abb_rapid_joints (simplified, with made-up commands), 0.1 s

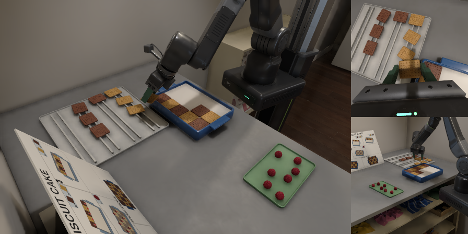R joints -13 42 99 -48 34 107, 608 -16 941, 32 -35 -88, -81 -58 -6, 59. Torso joints 487. Base. Camera 885 628 1419, -40 -66 -64, -87 49 4
MoveAbsJ [-12.6,42.3,98.8,-48.1,33.8,107.2], v10, fine, tool0;
g_MoveTo 58.9;
Set_torso [487.4];
Set_base [0.0,0.0,0.0];

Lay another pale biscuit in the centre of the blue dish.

MoveAbsJ [-18.1,39.6,105.3,-47.8,38.3,123.8], v400, fine, tool0;
g_MoveTo 56.2;
Set_base [0.1,0.0,0.0];
